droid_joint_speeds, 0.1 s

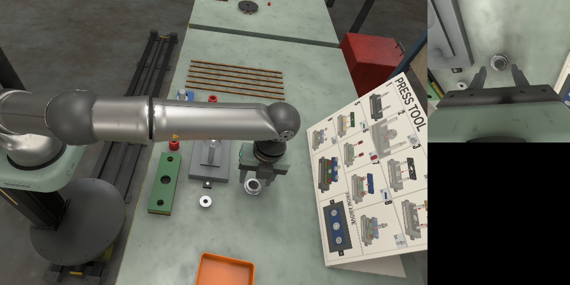R joints 32 57 57 60 -45 84 -75, 691 -85 49, 0 0 -100, 100 0 0, 56. Torso joints 404. Base. Camera 558 -448 649, 2 61 -79, 99 9 9

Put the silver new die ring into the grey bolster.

[0.00, 0.08, -0.06, 0.11, -0.03, -0.17, 0.05, 0.49, -0.001, 0.000, 0.000, 0.00]
